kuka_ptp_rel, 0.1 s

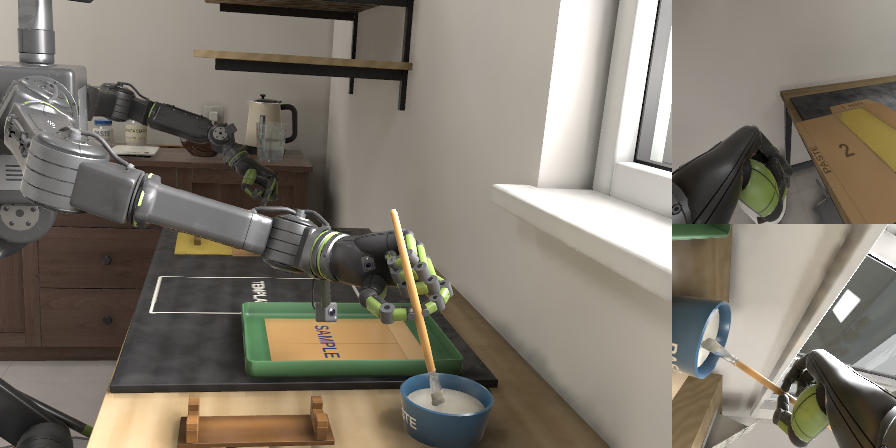R joints 61 77 -76 69 -15 -48 44, 501 -784 155, 0 -97 -23, 95 -7 32, 0, tips 18 36 106, 19 54 108, 6 45 63, -11 43 56, -22 42 51. L joints 76 75 -92 95 115 -32 9, 504 310 44, -4 -57 -82, -100 7 1, 0, tips 21 -44 80, 17 -47 124, 6 -44 74, -10 -40 66, -22 -39 60. Torso joints 319. Base. Camera 217 -1454 413, 26 94 -22, 97 -25 6

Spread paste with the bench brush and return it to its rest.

R: PTP_REL {A1 0.90, A2 0.96, A3 0.70, A4 1.71, A5 1.33, A6 0.00, A7 -2.25}
R: GRIP(0.1)
